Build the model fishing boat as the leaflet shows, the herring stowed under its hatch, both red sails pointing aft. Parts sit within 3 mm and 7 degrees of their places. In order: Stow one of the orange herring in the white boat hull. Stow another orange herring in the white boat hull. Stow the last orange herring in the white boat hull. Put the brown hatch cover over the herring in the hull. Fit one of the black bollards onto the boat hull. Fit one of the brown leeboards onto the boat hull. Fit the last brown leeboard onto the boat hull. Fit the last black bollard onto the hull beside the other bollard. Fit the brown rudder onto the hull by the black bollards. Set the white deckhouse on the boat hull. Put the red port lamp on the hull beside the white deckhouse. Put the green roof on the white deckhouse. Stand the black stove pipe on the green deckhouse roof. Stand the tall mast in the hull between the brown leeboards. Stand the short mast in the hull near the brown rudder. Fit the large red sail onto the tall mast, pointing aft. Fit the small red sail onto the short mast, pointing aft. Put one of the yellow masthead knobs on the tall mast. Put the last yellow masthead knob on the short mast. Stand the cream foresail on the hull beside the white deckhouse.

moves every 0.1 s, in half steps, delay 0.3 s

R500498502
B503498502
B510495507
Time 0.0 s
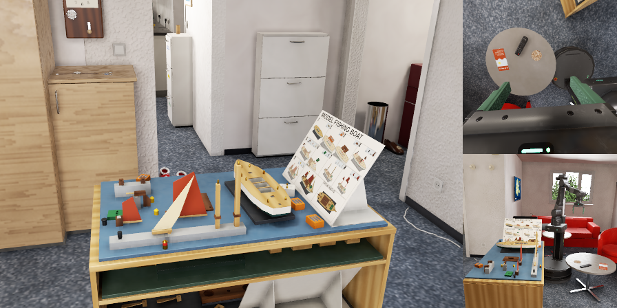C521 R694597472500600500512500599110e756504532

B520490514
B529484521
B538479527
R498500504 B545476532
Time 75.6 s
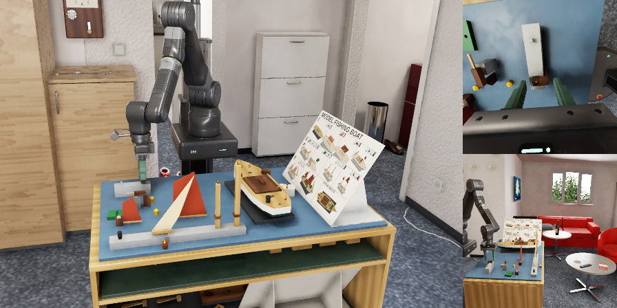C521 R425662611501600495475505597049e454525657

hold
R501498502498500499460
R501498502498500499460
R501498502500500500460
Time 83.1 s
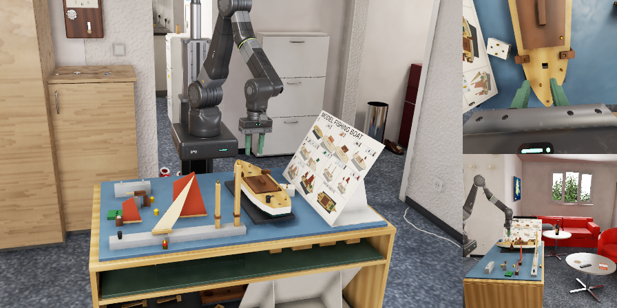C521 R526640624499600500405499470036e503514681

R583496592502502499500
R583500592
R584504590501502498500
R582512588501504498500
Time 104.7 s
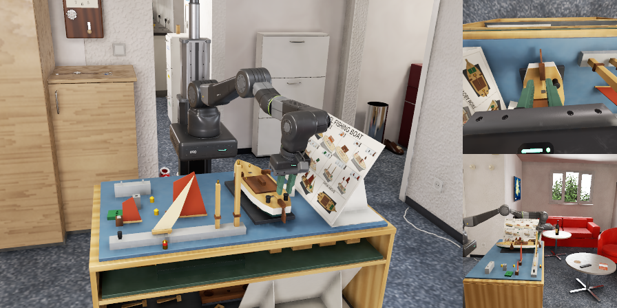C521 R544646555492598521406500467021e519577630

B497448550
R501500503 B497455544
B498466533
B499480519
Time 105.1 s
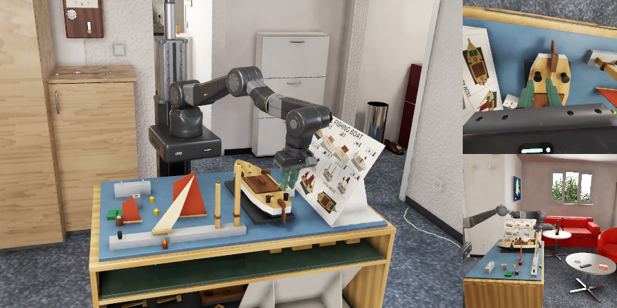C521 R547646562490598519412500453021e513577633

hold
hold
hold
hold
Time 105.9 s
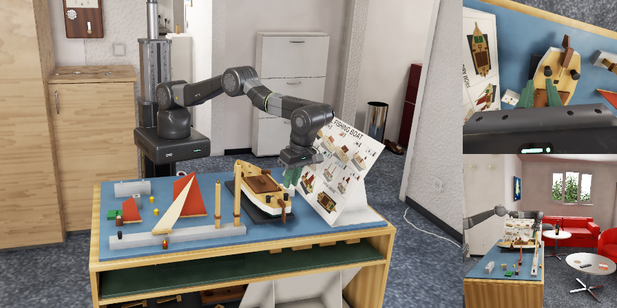C521 R549646567488598518416500446021e509577635

R506484559494472494500
R508500583491458492500
R509514602492448491500
R513526611493444489500
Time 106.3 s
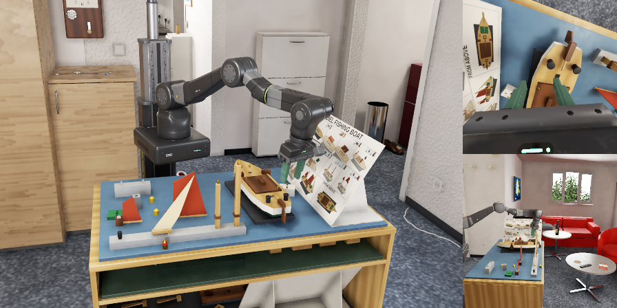C521 R550642572488598516421500439058e508570638

R513534611493444489500
R510542607494446487500
R509546597495450488500
R507546577498462492500
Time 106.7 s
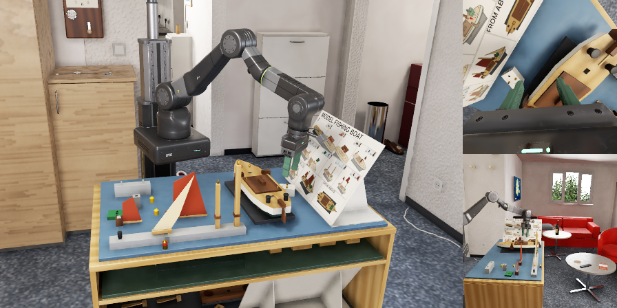C521 R552645591491599506446500416060e507547654

R505544556499474493500
R502538529500486496500
R500528509
R497516501
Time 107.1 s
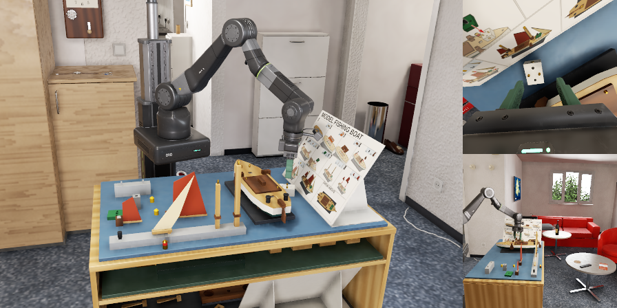C521 R555657614498600500483500401060e508539666

R497504501
hold
hold
R496510500
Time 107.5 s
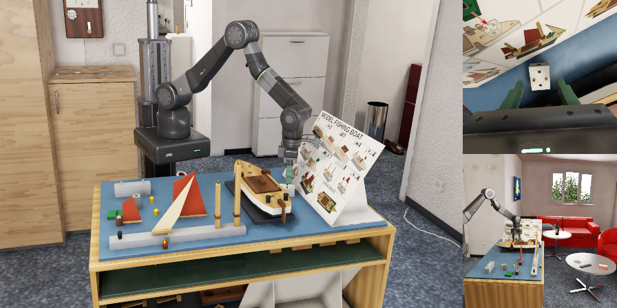C521 R555662616500600500487500401060e510541666

R493524501
R495534501
R496538502
R497532501
R497520501
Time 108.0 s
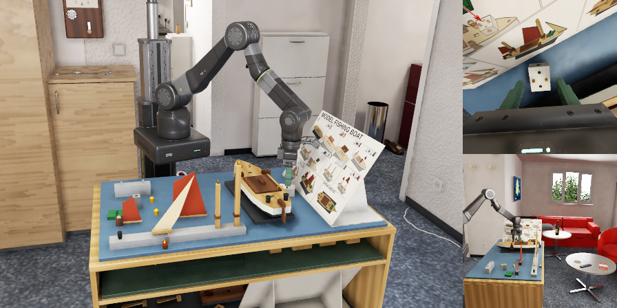C521 R555665616500600500487500401060e511542666

R497510501
hold
hold
R497496501501500498460
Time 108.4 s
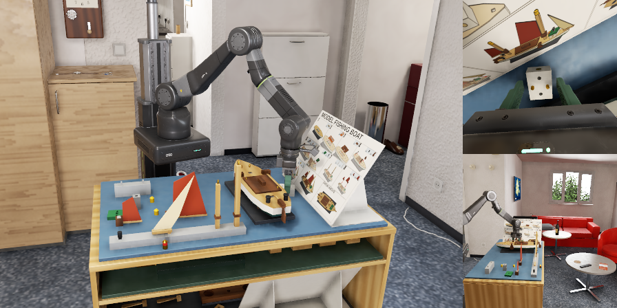C521 R555672616500600500486500401060e513546664

R497498501501500498460
R498498499500500500460
R498498499500500500460
R497498501500500500490
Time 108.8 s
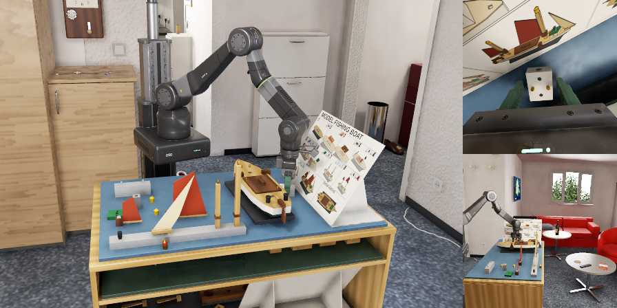C521 R555673616500600500487500401060e513546664

R497498501498500499490
R499498502498500499490
hold
R497498501
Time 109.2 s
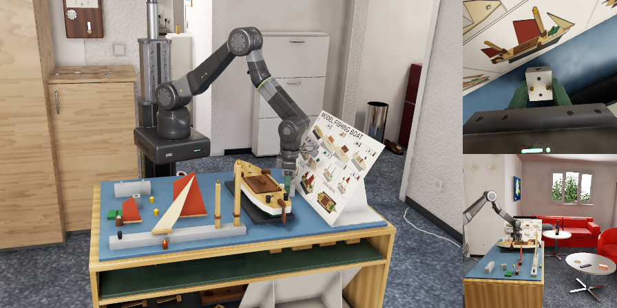C521 R555673616500600500486500401041e513546664

hold
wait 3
R500482500
R500462500
R497438501
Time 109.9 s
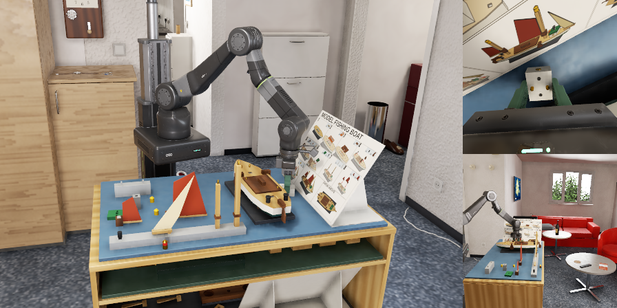C521 R555673616500600500486500401041e513546664

R496422502
R492420502
R485428505502496501500
R458436513502486501500
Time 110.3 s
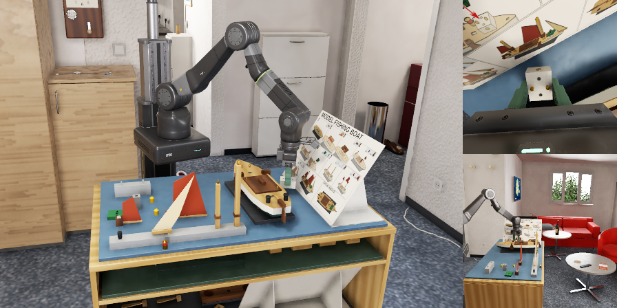C521 R555663616500600500486500401041e510541666

R429444524500476500500
R403456532500468500500
R391472537500464500500
R394486536500464500500
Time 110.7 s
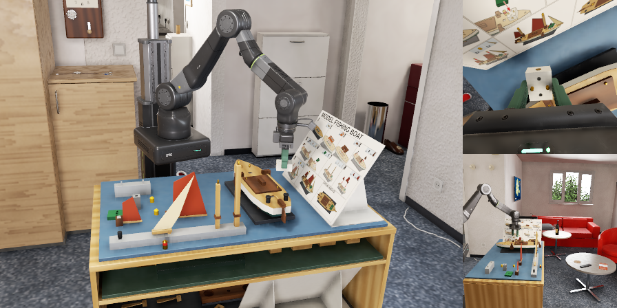C521 R548648618500600500494500400041e502531670

R405498533501468503500
R428512526501476503500
R449524517500484500500
R474528508500492500500
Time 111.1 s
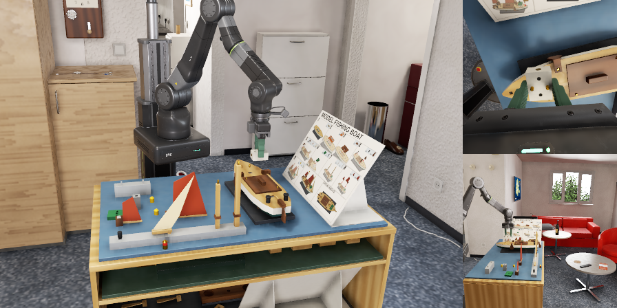C521 R526642626501600500521500402041e487519677

R492526502
R499516502
hold
hold
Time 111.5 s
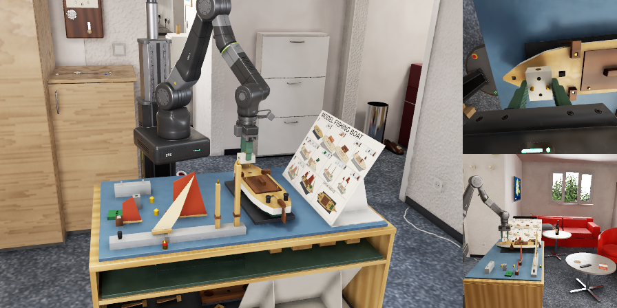C521 R517648629500600500531500405041e484517677

hold
R497500501
R496502500500498500500
R496504500
R497508501
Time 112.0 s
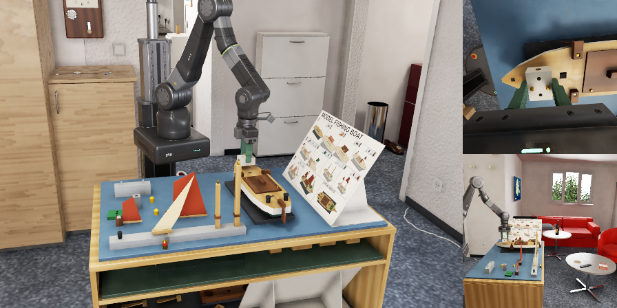C521 R517649629500600500531500405041e485518676

R499510502
R499508502
R499508502
R499510502
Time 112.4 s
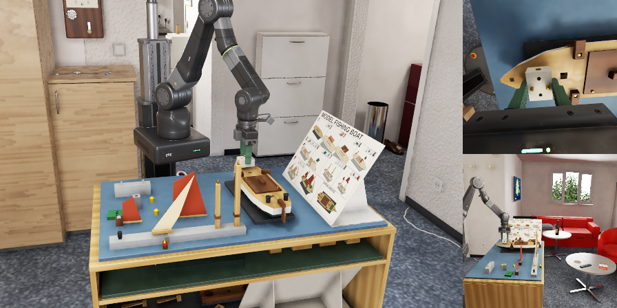C521 R516651629500600500532500405041e486518675

R497508501
R497502501
hold
hold
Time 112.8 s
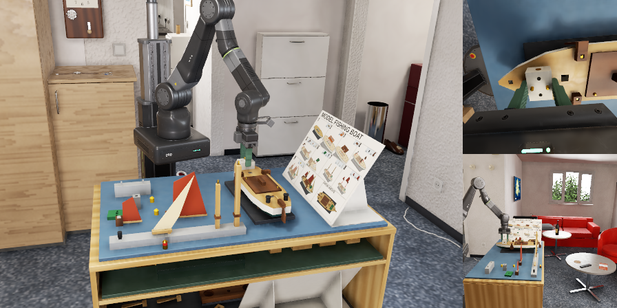C521 R517653629500600500532500405041e487520674

R497500501500500500511
hold
hold
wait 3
R499490502
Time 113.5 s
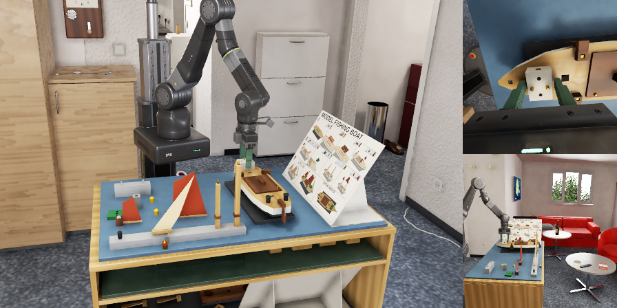C521 R516653629500600500532500405052e487520674

R499472502
R497458498500502500482
R492450493500504500500
R478452478500512500500
R457456455500524500500
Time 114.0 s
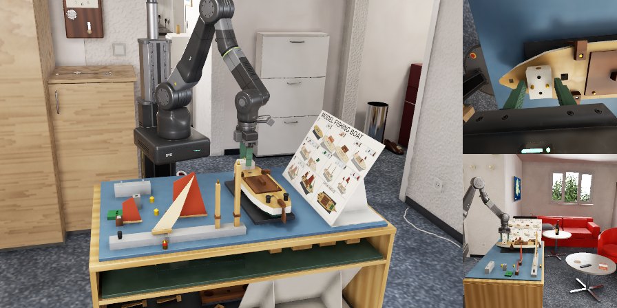C521 R516652629500600500532500405052e486518675

R434464435500534500500
R417468423500540500500
R409474418500544500500
R405478416500546500500
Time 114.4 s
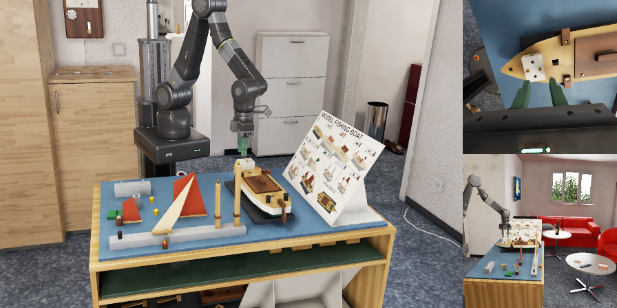C521 R512641623500600500522500402034e478515677

R403482415499546502500
R403484415499546502500
R407486413499548502500
R410490407499548502500
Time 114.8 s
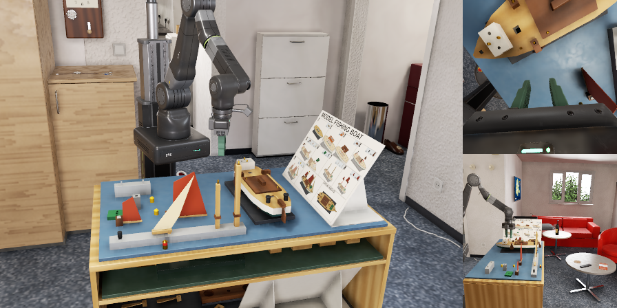C521 R492635605501600501488501401034e469514670

R417494404499548502500
R424496399499548502500
R434498393497548501500
R447500387497548501500
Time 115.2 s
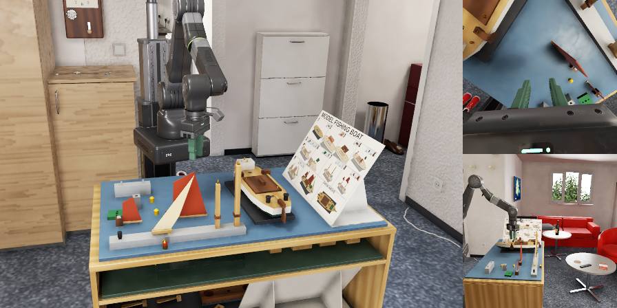C521 R471632585501600501453501411034e461518658

R462504381499548502500
R478512377500546500500
R495518380498542499500
R507524387497538501500
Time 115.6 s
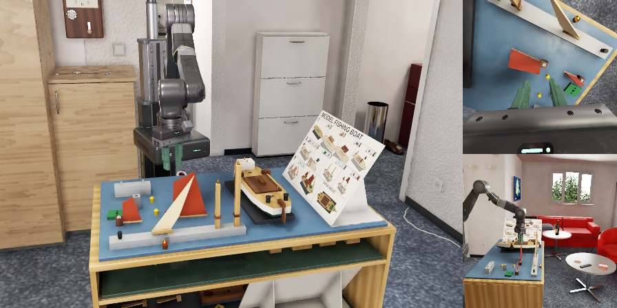C521 R457631560500600500424500435034e456529642

R513530404499532502500
R517540427499522502500
R515554453498514499500
R510572483
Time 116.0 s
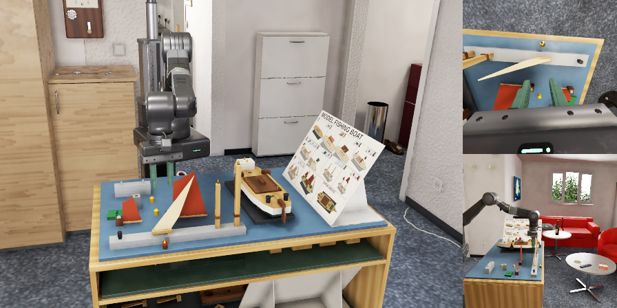C521 R454634536500600501408501460034e456552623

R503580499
R502578504
R503568502
R502548501
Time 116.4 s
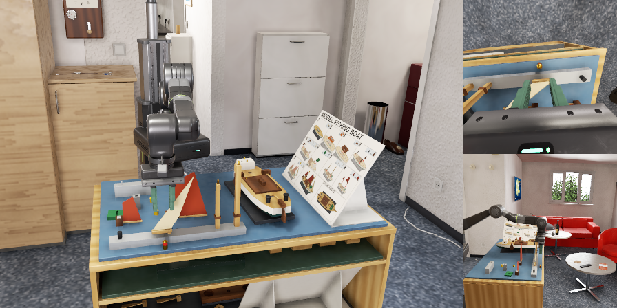C521 R456648522500600501403501475034e457572613

R501526503
R500510504
hold
hold
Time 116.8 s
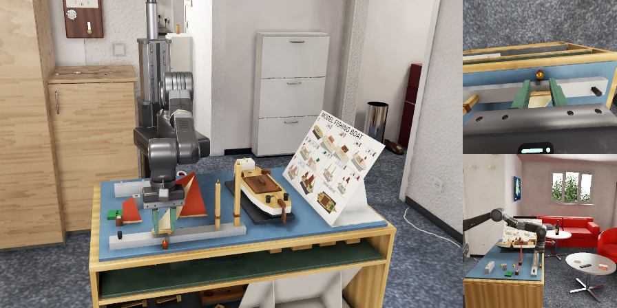C521 R457663521500600501403501475034e458579611

hold
hold
R502496504
R504496505
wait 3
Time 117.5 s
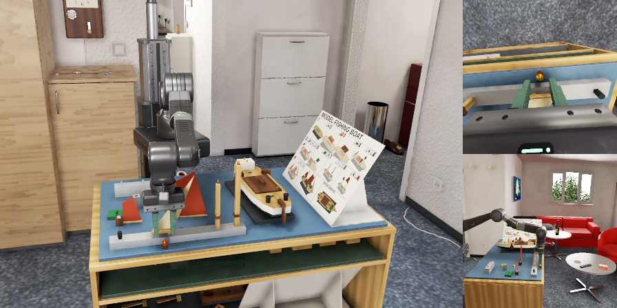C521 R457665522500600500403501475034e458579611

R499512502
R500526500
R500534500
R499536502
R498532503
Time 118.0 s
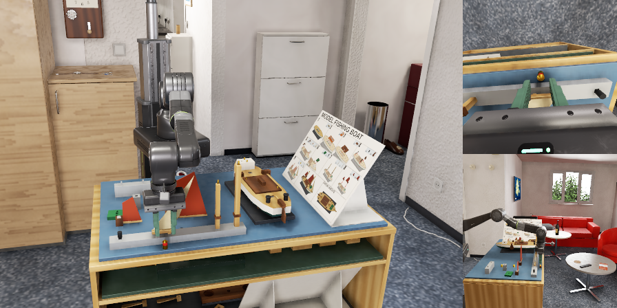C521 R457666522500600500403500475034e458579610

R501520503
R501508503
hold
R501498503
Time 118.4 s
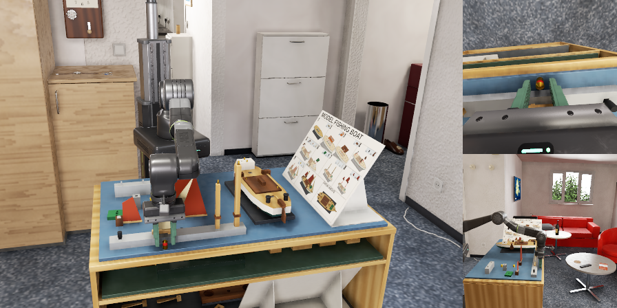C521 R457673522500600501403501475034e458584609

R501498503499500502466
hold
hold
hold
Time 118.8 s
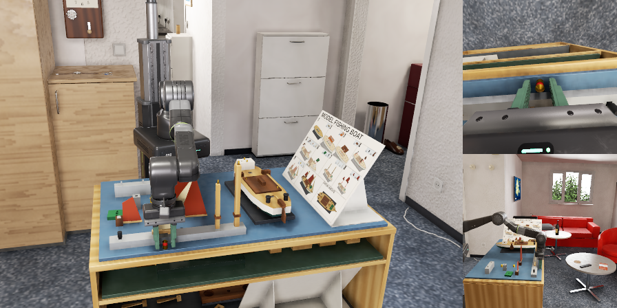C521 R457675522500600500403500475034e458585609

hold
hold
hold
hold
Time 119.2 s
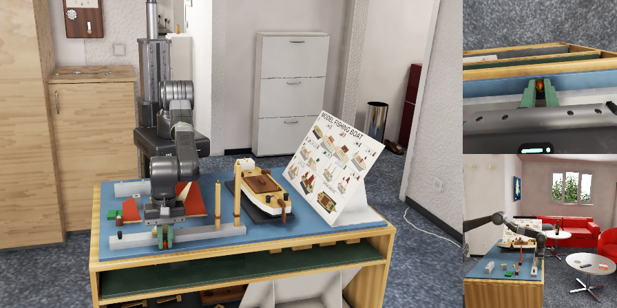C521 R457675522500600500403500475014e458585609

R501480503
R501458503
R501430503
R500410504
R498398512
R494398527
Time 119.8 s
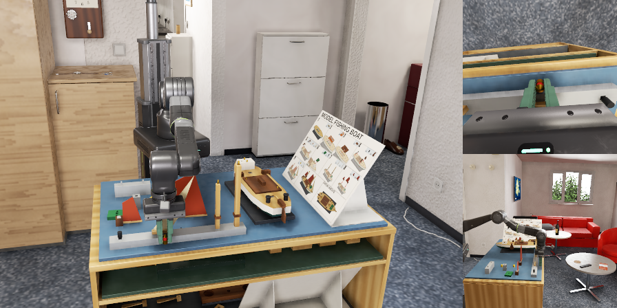C521 R457669522500600500403500475014e458582610

R490408559500502500500
R488422590500504500500
R494436612500506500500
R504452622503506499500
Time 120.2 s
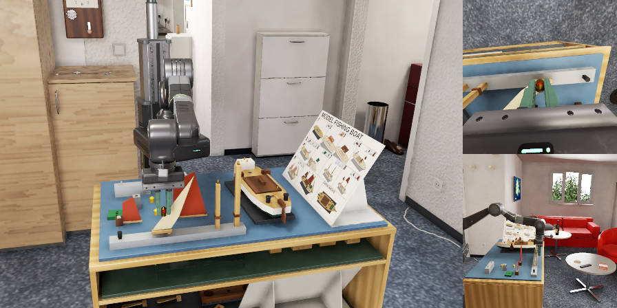C521 R456650524500600500403500475014e457568614

R521466625503506499500
R536476622502506501500
R555484617502506501500
R567492612500508500500
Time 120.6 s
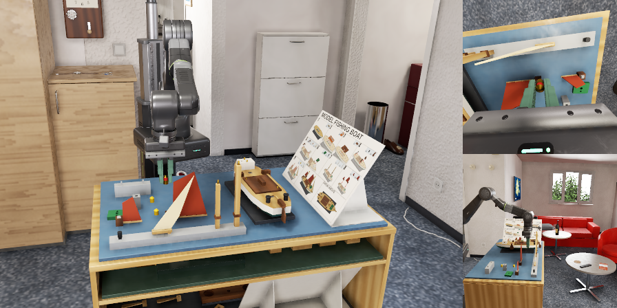C521 R455636547500600499402500478014e455539632

R578498605500508500500
R587502598501506498500
R593506592503506499500
R594512590502506501500
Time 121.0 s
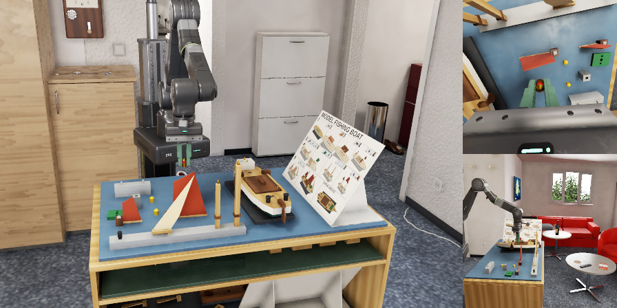C521 R468632576500600499401500484014e459523650

R596518587500506500500
R594522586501506498500
R587530582501506498500
R576538576501506498500
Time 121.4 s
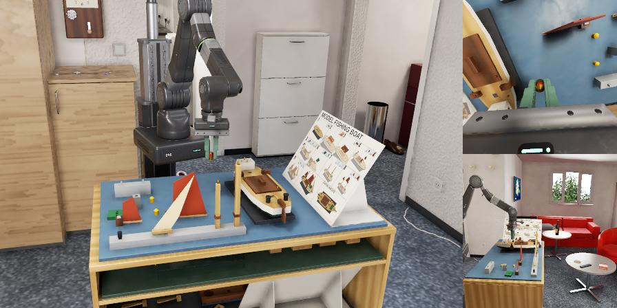C521 R489635596499600500401499489014e467517663

R558544560
R538548542
R518544522498502499500
R503532506
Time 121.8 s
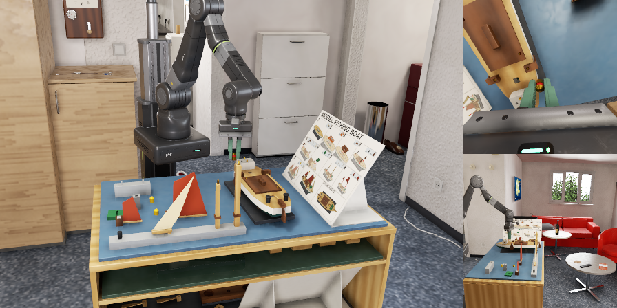C521 R507642613500600500400500494014e477517670

R496516502501500498500
R497504501
hold
hold
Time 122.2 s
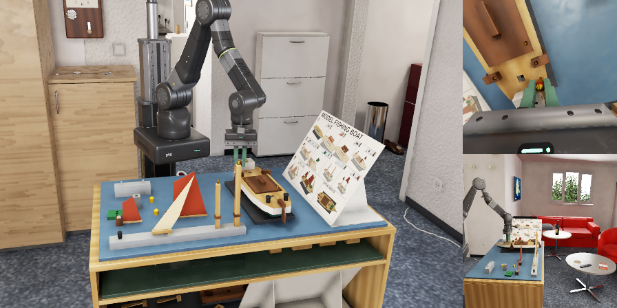C521 R511651617500600500400500495014e483520669

hold
hold
R497500498
hold
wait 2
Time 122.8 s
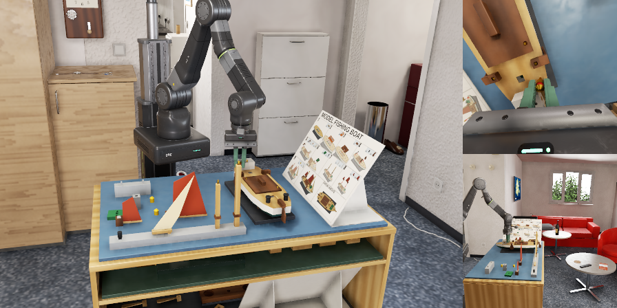C521 R511651617500600500400500494014e483521668

hold
R498500503
R498504503
R499506502501500498500
R499508502
R497510501
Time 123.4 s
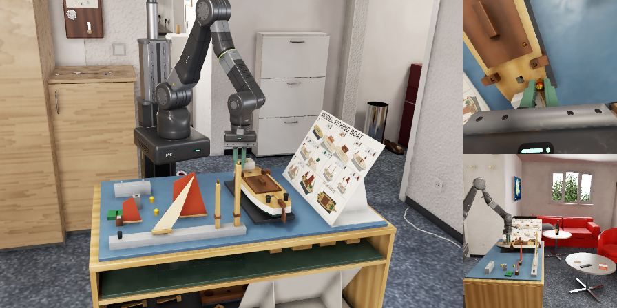C521 R510652617500600500400500494014e484521668

R499510502
R499510502
R499508502
R497504501
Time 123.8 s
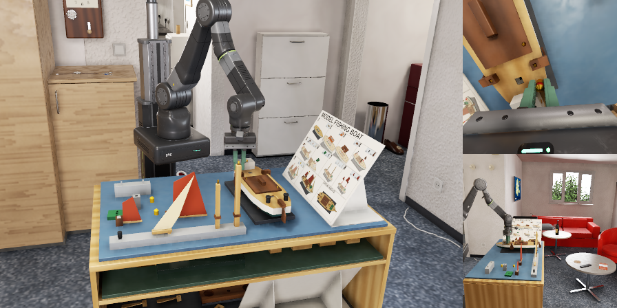C521 R510654617501600501400501494014e484522667

hold
hold
hold
R499500502500500500512
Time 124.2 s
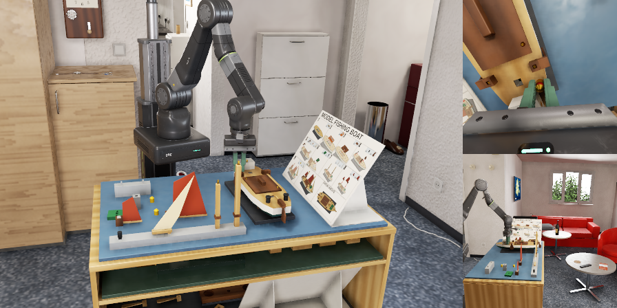C521 R510656617501600501400501494014e485523666

hold
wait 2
R499490502
R497474501
R496460500500500500540
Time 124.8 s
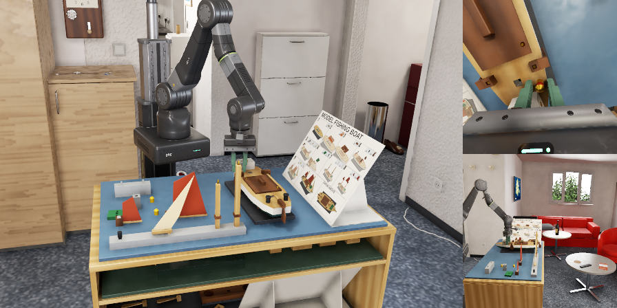C521 R510656617501600501400501494026e485523666

R492452498500500500540
R476458489500500500529
R451470477500498500500
R425482462
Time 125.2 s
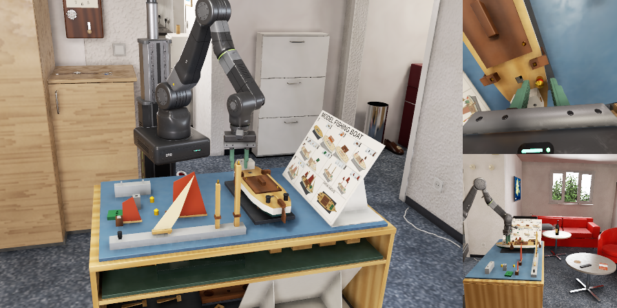C521 R510652617501600501400501494037e483520668

R403492452499498502500
R390500447499498502500
R387506445500496500500
R388510443
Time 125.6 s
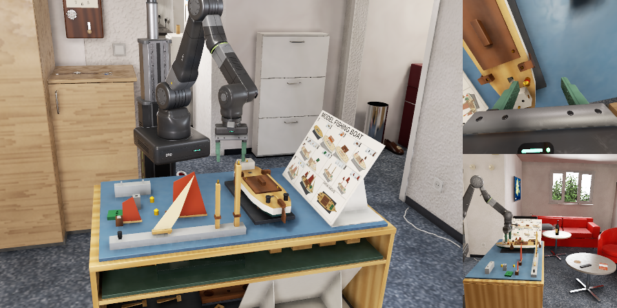C521 R500644612501600501400501493076e475517669

R388514446499498502500
R388516446499498502500
R388518446499496502500
R388522446
